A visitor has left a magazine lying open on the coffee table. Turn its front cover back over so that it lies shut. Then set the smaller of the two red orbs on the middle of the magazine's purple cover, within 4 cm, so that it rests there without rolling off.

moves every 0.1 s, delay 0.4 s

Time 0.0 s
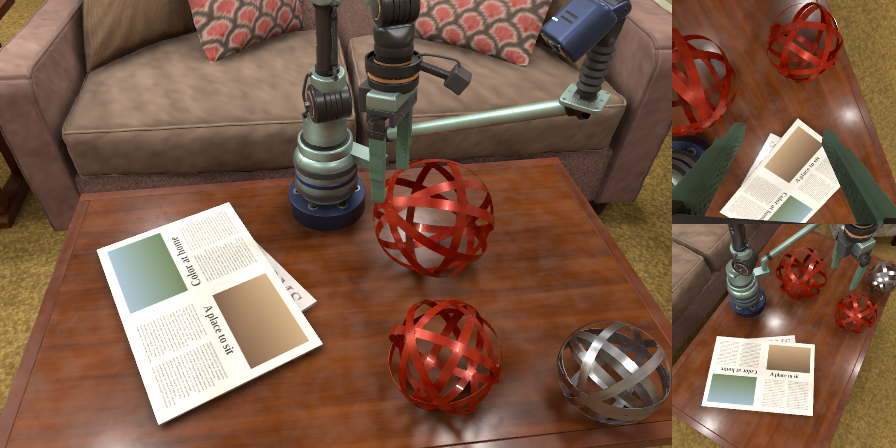C544 R519622395503599490456492411080

hold
R496502503501498501500
R490505507502494501493
R480510513504489502500
R471516519506484503494
R462521525509479503500
R455524529511476501494
R452526532511476499500
R453526533511478497494
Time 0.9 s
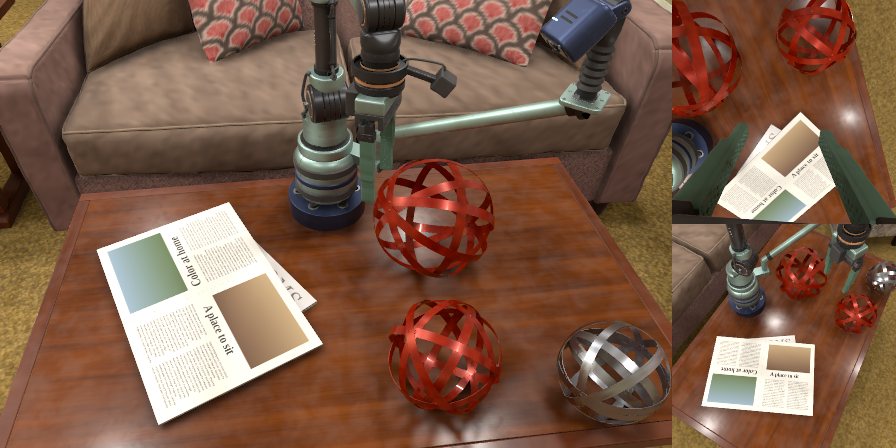C544 R509627401501600497474497403067

R455525533511479494500
R456525532511481491493
R457526532510483489500
R459526531508484487494
R460526530506485485500
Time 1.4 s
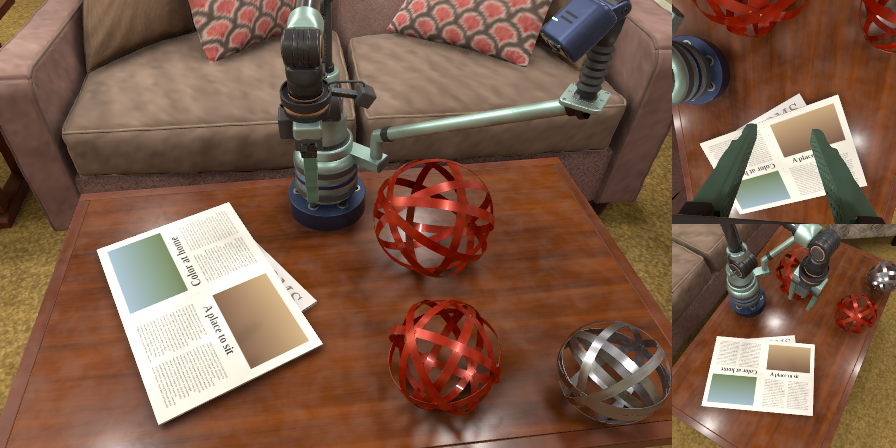C544 R485640416502599515512515402055

R461526529503486483495
R463528529501487481500
R465530529498487480497
R469532529495487480500
R473535530493487479500
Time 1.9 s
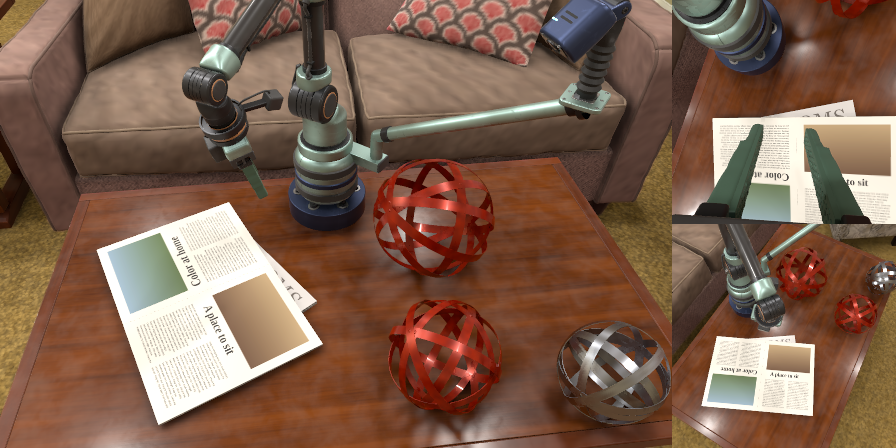C544 R458655435523592531548517414037

R479539531491487479500
R485541530489489481500
R491542530487490483500
R496542529487492484497
R499541527487494485500
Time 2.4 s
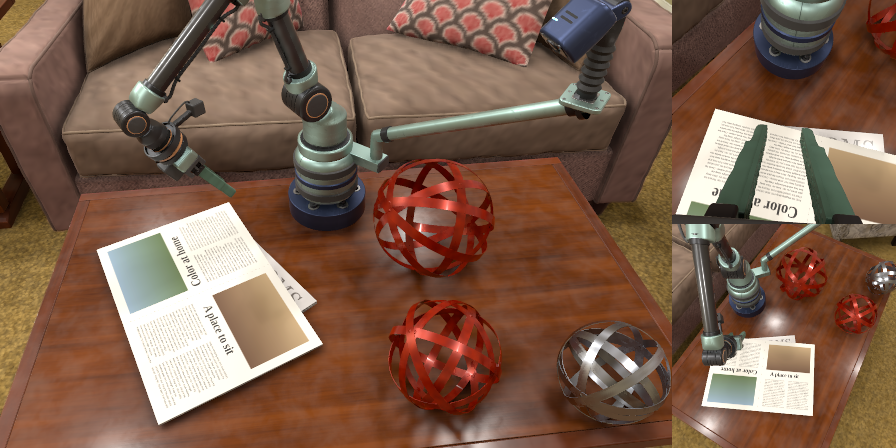C544 R444672451549582530566488426034

R499538525486495487497
R499530519488496491500
R499521512492498494500
R500512506496499497500
R500505502
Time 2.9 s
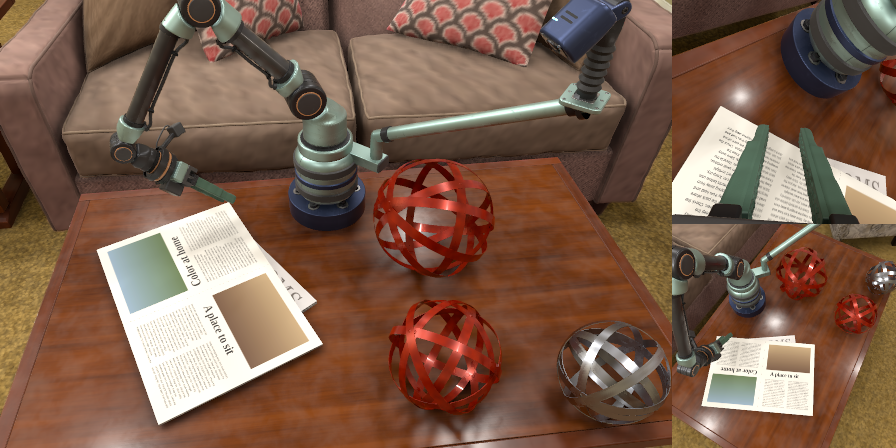C544 R441693468569570519565451443031

hold
hold
hold
hold
R499500500
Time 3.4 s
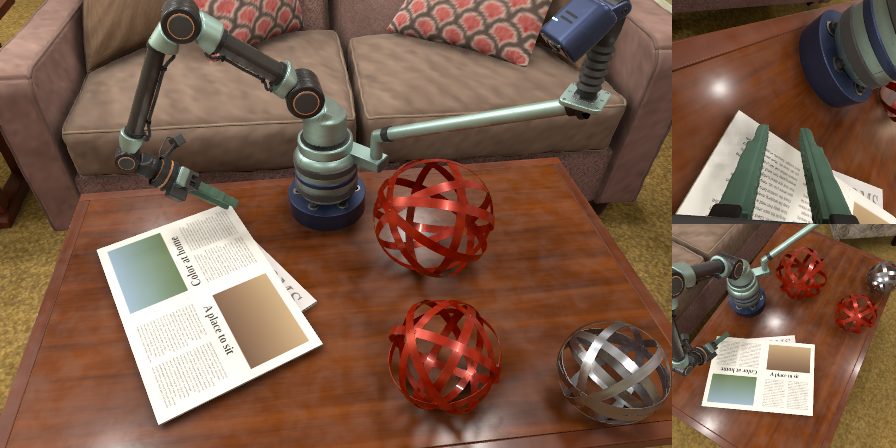C544 R440700471573567515563442448031

R498501499
R497502498
R496503498500499499500
R496503498
R497503499
R497502499501500500500
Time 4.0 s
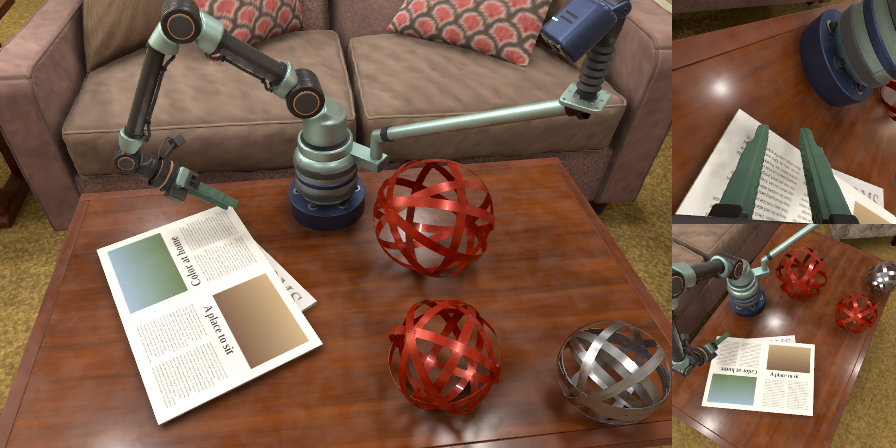C544 R440700471573567515564443448031

R497502498
R497503498
R496503498
R497503499500500500500
R499504500
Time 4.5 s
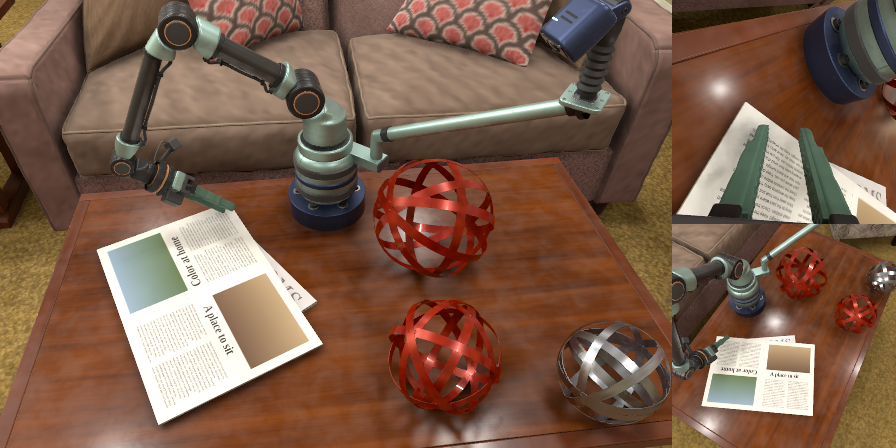C544 R438701470573566516563442448031

R500505500
R500505500
R500500500
hold
hold
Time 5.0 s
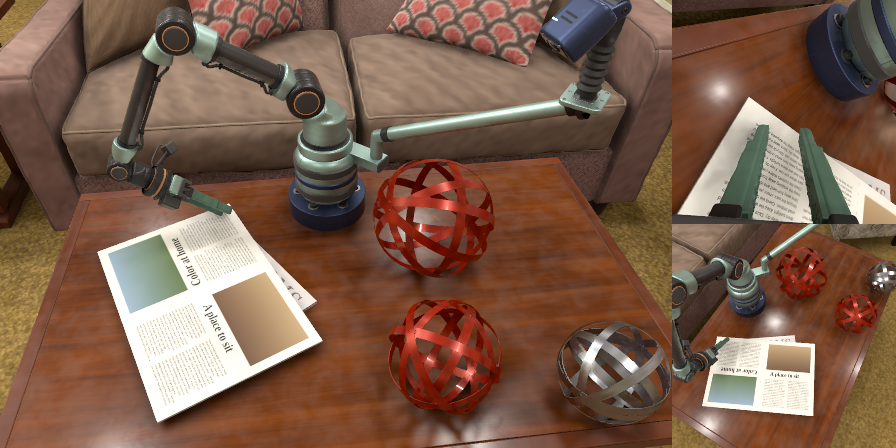C544 R437703469574566517563442448030

hold
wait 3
R499502501
R495502502499501499500
R490501504500502500503
R485501506500504500500
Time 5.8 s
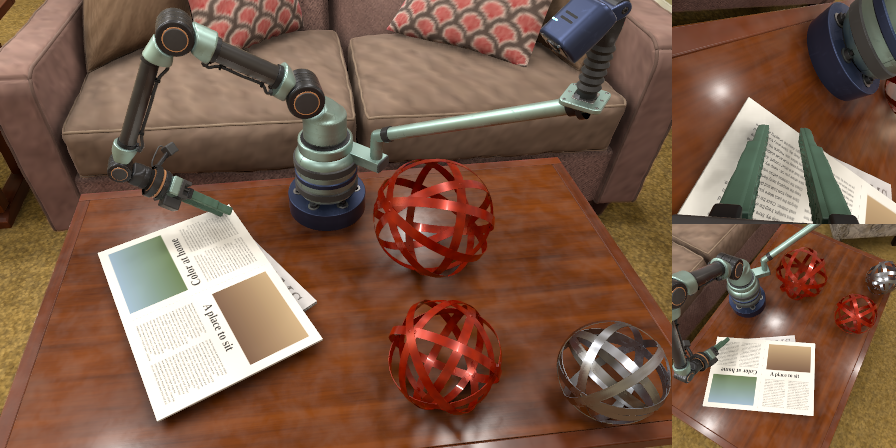C544 R437703469573566517563443448030

R480501507500505500500
R479501507500505501500
R480501507500504501500
R483502506500503500500
R488500504500502500500
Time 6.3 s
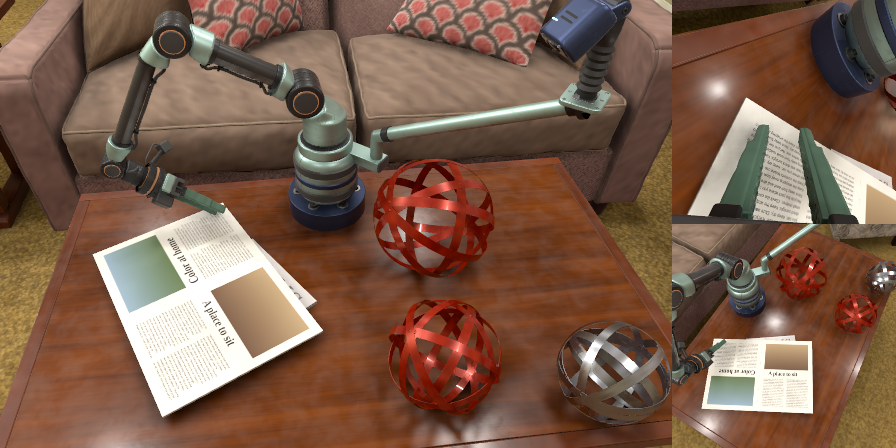C544 R431703472575565513560442445032

R493495502
R496491502500501501500
R492491506500503500500
R487494510500505500500
R484497513500505500500
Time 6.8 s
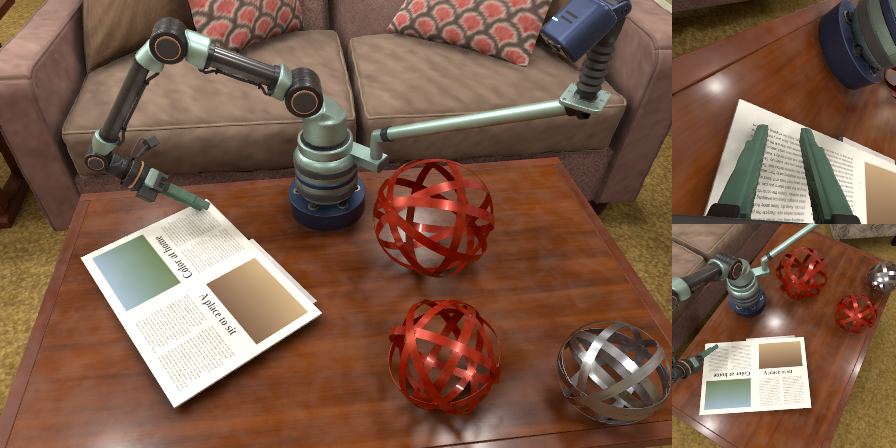C544 R423702474575565508557442442033

R484500513500505500500
R485504512500505500500
R487507510501504500500
R492509506
R497510502
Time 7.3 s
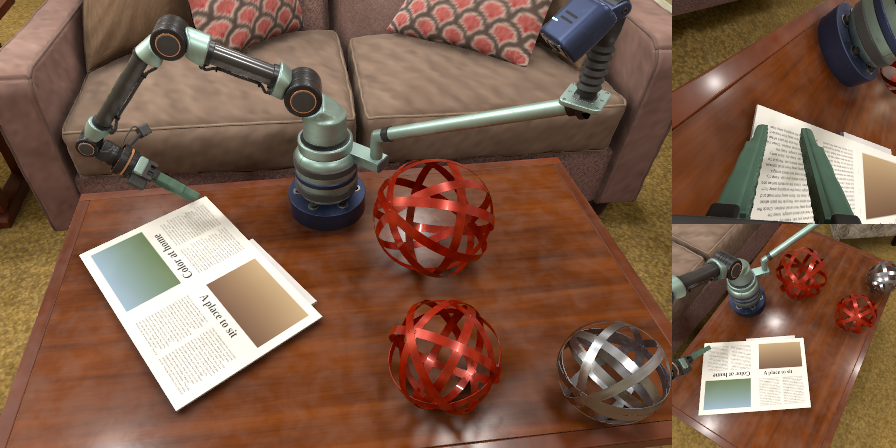C544 R416699480576566502552442438033

R500507500500500500500
hold
hold
hold
R500500499
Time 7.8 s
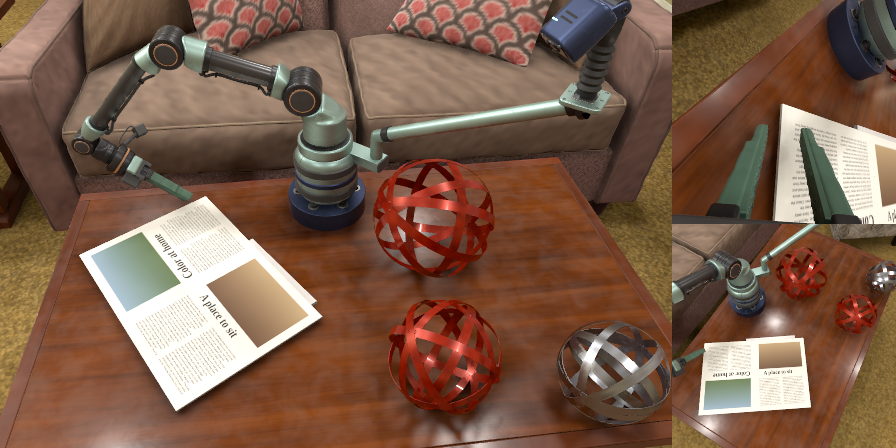C544 R413704483576565499550442436033

R501500498
R502500498500499499500
R502500498
R501501498501500499500
R501503499
R500504500
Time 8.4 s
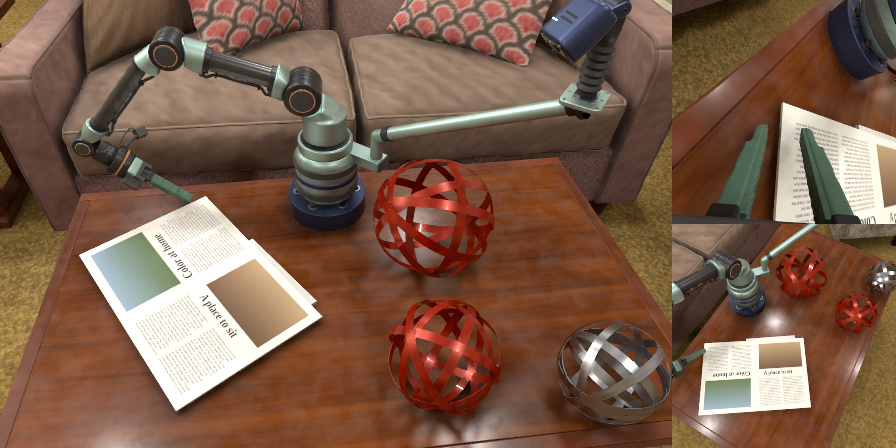C544 R413704482576565500550442436033

R500500500
hold
hold
hold
hold
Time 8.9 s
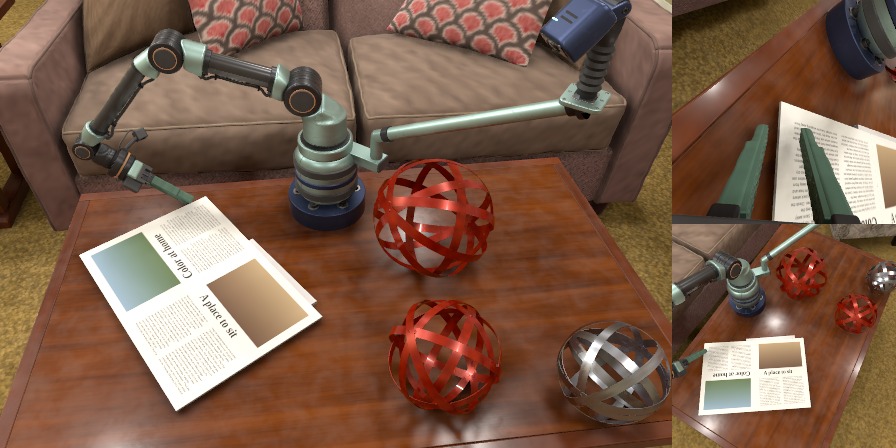C544 R414704481577564501549442435033

hold
hold
R502500498499498500500
R504500496498497500500
R505500495499498500500
R505500495501499500500
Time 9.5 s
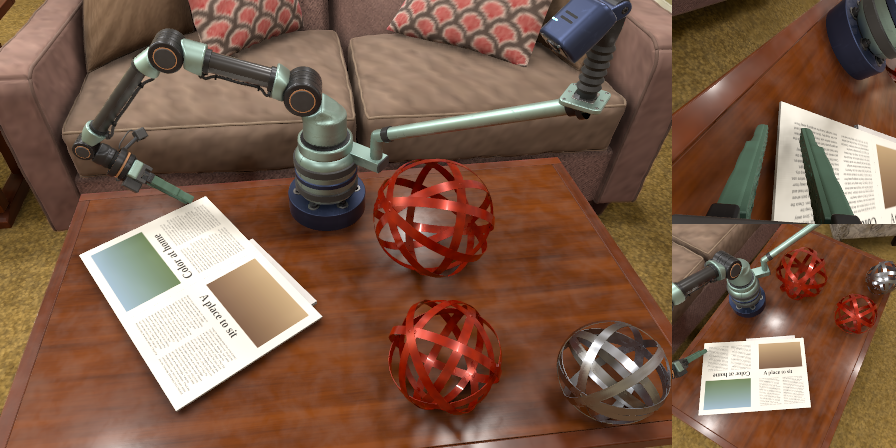C544 R414704482577564501549442435033

R503500496
R502500498
R501499499500499498500
R501498499499499496500
R501497499498498494500
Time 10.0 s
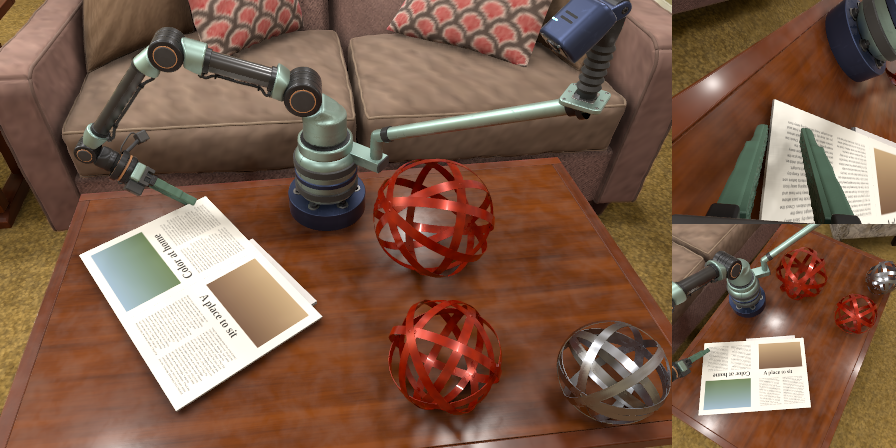C544 R416704479576564503551442437033

R500497499496497493500
R500495500495496491500
R499493500493496489500
R499491500492495487500
R500490500491495487500
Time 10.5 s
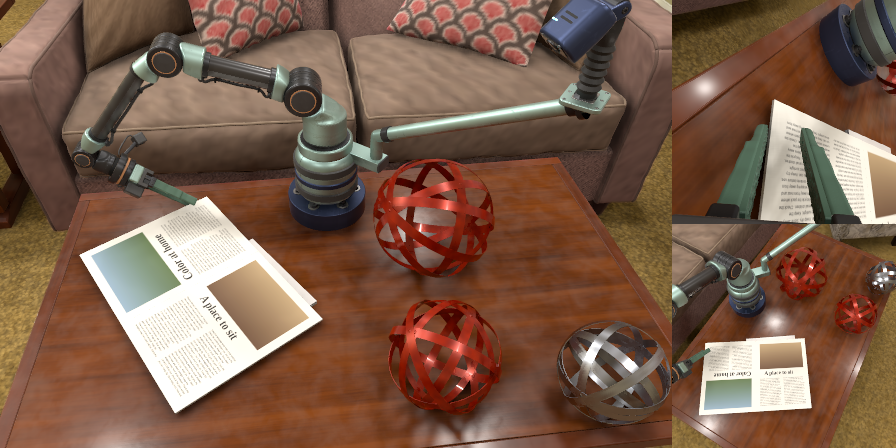C544 R416703478582557504548435442033

R500488500491496488500
R500486500491496489500
R501483500491496490500
R502480499492497491500
R504476497495497494500
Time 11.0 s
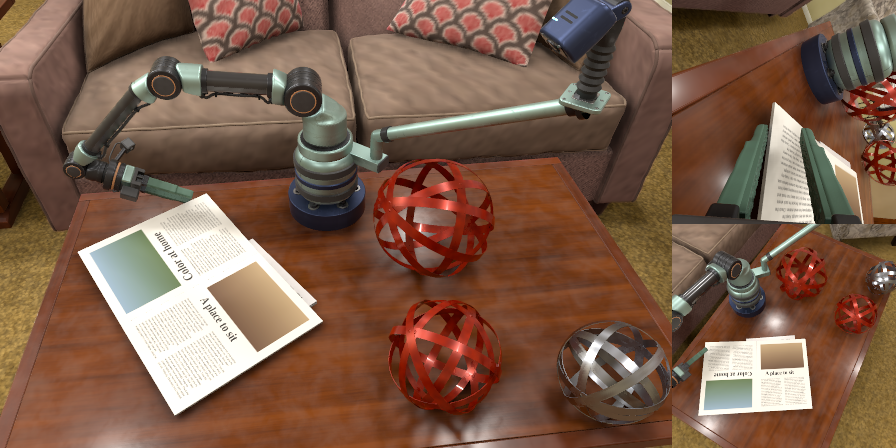C544 R416697478593537504535417456033

R506473495497497496500
R508469492500497498500
R509466489503496500500
R511464485507496502500
R514463482511496504500
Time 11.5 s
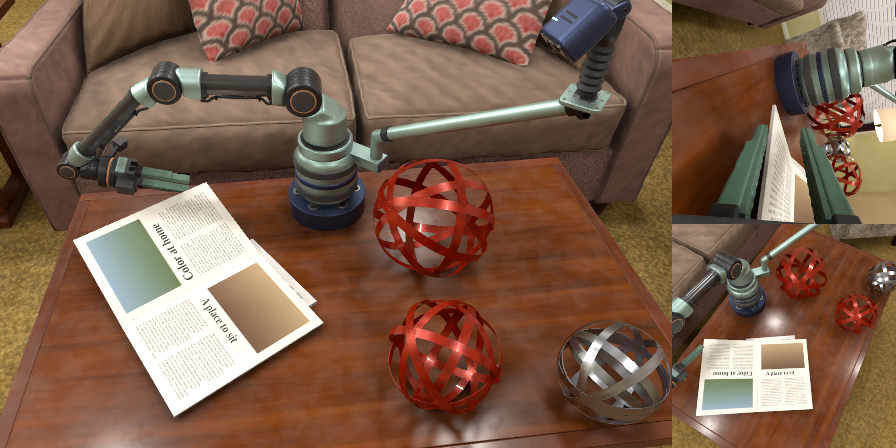C544 R418687477596527506527410467033

R519463478516495509500
R522465475521496513500
R523470473525497515500
R523475472527498516500
R523480473527499519500
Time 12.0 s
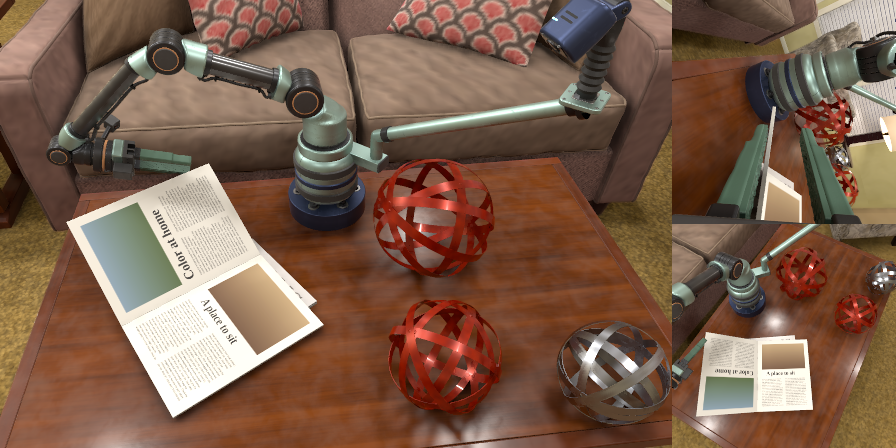C544 R426665467592534521540421453033

R522486476524501521500
R517491482518502519500
R511495487512502514500
R505498494506502508500
R501499499
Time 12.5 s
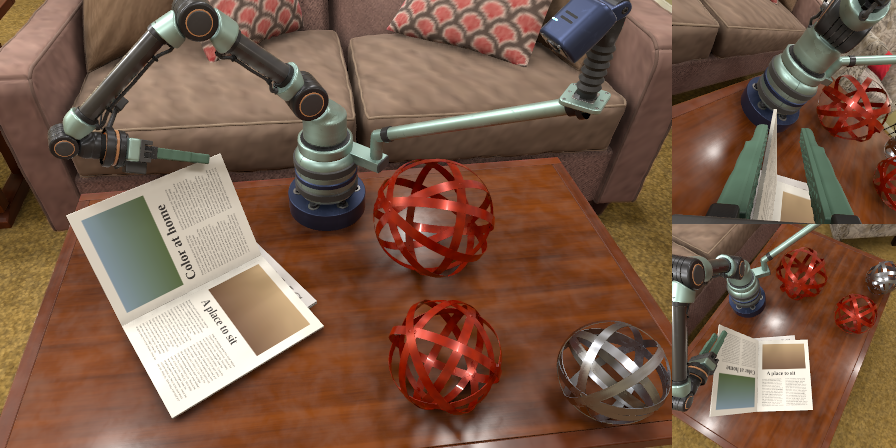C544 R439654452576549542561468427033

hold
hold
hold
hold
R503499496503500503500
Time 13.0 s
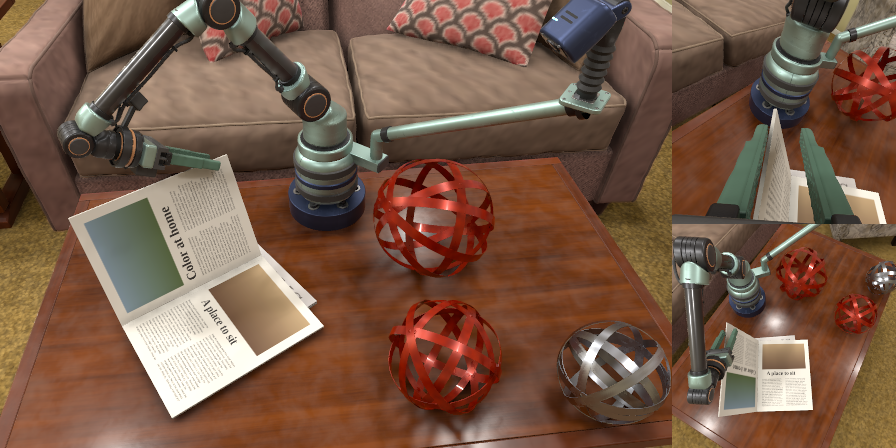C544 R441653450572553545562480424033

R508499491506501508500
R515499486509501514500
R521500482511501517500
R526502479512501519500
R529504477513501521500
R527503475512500520500
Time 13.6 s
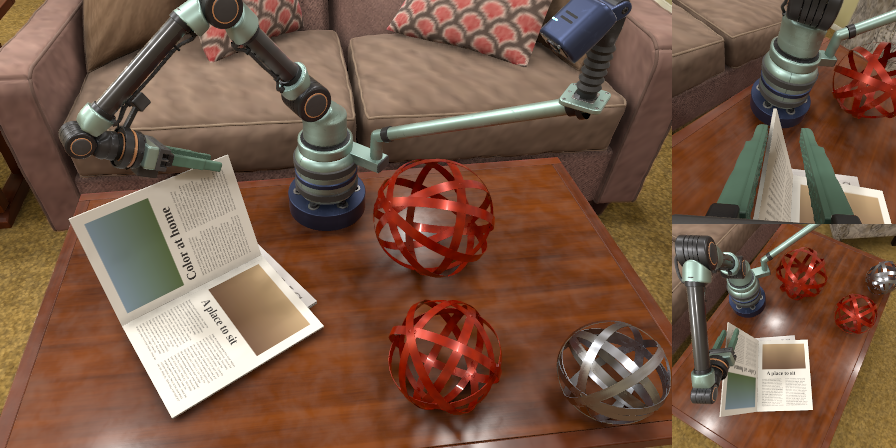C544 R444653447568556548563490423033

R523503473512500517500
R521506469511499516500
R521510466509498515500
R522516463509498514500
R523522463509498514500
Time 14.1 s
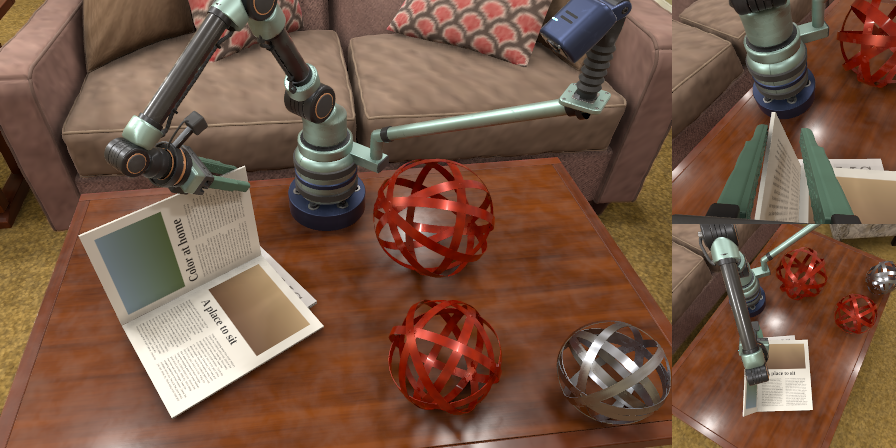C544 R460654433543565563558534426033

R523527464510498513500
R521531467510498511500
R518536470507498509500
R516540472503497507500
R513540476501497504500
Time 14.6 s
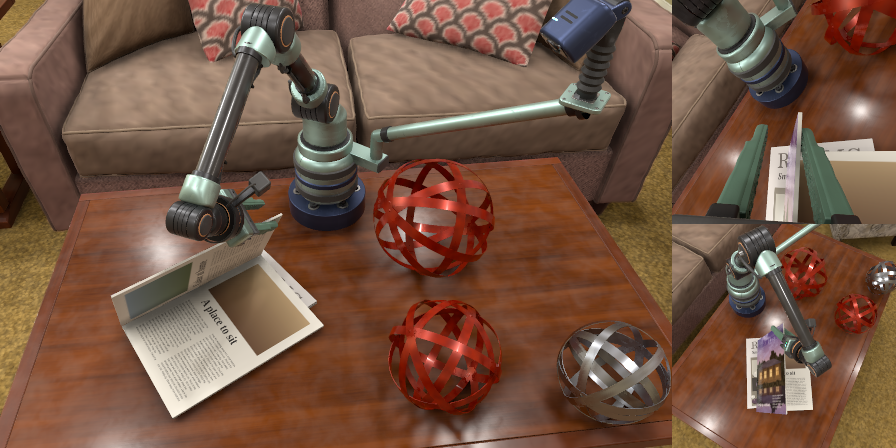C544 R472662415524562575549559436033

R509538479500498503500
R506536483500499502500
R504532488499499501500
R502528490499499501500
R501524490
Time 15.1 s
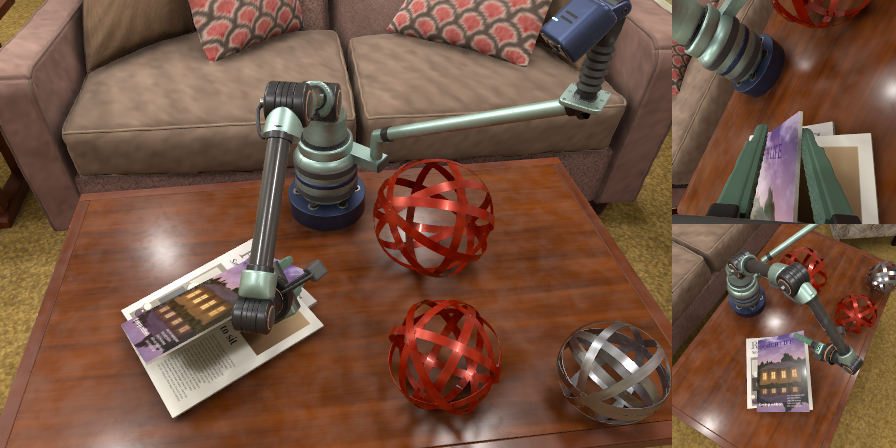C544 R482683399511557582543571445033

R500519491
R499515491
R501510490
R504506491500499501500
R506502492500499502500
